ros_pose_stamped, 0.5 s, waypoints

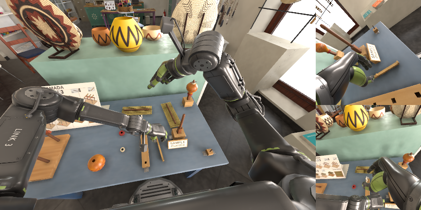R 443 -35 1172, 4 69 -73, 95 -24 -19, 19, tips 15 23 124, 15 71 125, 6 43 74, -10 40 66, -22 39 60. L 355 -53 836, 1 0 -100, -12 99 0, 24, tips 15 -28 125, 23 -66 125, 7 -66 125, -10 -40 66, -22 -39 60. Base. Head -8 48. Camera 102 -12 1420, 66 -9 -74, -14 -99 0
right_pose: {position: {x: 0.4435, y: -0.0355, z: 1.1715}, orientation: {x: -0.754, y: -0.542, z: -0.231, w: 0.289}}
right_gripper: {position: 0.0186}
right_thumb: {thumb_x: 0.0147, thumb_y: 0.0232, thumb_z: 0.1245}
right_index: {index_x: 0.0149, index_y: 0.0706, index_z: 0.1255}
right_middle: {middle_x: 0.0059, middle_y: 0.0430, middle_z: 0.0740}
right_ring: {ring_x: -0.0095, ring_y: 0.0404, ring_z: 0.0659}
right_little: {little_x: -0.0215, little_y: 0.0391, little_z: 0.0595}
left_pose: {position: {x: 0.3554, y: -0.0527, z: 0.8360}, orientation: {x: -0.061, y: 0.998, z: -0.001, w: 0.005}}
left_gripper: {position: 0.0238}
left_thumb: {thumb_x: 0.0155, thumb_y: -0.0276, thumb_z: 0.1246}
left_index: {index_x: 0.0233, index_y: -0.0665, index_z: 0.1251}
left_middle: {middle_x: 0.0067, middle_y: -0.0663, middle_z: 0.1254}
left_ring: {ring_x: -0.0097, ring_y: -0.0402, ring_z: 0.0660}
left_little: {little_x: -0.0217, little_y: -0.0389, little_z: 0.0599}
base: {forward: 0.0000, left: 0.0000, turn_left: 0.000}
head: {pan: -0.141, tilt: 0.833}

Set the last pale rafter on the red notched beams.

right_pose: {position: {x: 0.4436, y: -0.0353, z: 1.1714}, orientation: {x: -0.755, y: -0.543, z: -0.230, w: 0.288}}
right_thumb: {thumb_x: 0.0148, thumb_y: 0.0235, thumb_z: 0.1242}
right_index: {index_x: 0.0147, index_y: 0.0708, index_z: 0.1254}
right_middle: {middle_x: 0.0057, middle_y: 0.0433, middle_z: 0.0744}
right_ring: {ring_x: -0.0095, ring_y: 0.0405, ring_z: 0.0659}
right_little: {little_x: -0.0213, little_y: 0.0390, little_z: 0.0591}
left_pose: {position: {x: 0.3558, y: -0.0483, z: 0.7767}, orientation: {x: -0.068, y: 0.998, z: 0.000, w: 0.004}}
left_gripper: {position: 0.0232}
left_thumb: {thumb_x: 0.0154, thumb_y: -0.0279, thumb_z: 0.1247}
left_index: {index_x: 0.0233, index_y: -0.0661, index_z: 0.1251}
left_middle: {middle_x: 0.0067, middle_y: -0.0659, middle_z: 0.1254}
left_ring: {ring_x: -0.0098, ring_y: -0.0401, ring_z: 0.0654}
left_little: {little_x: -0.0215, little_y: -0.0389, little_z: 0.0599}
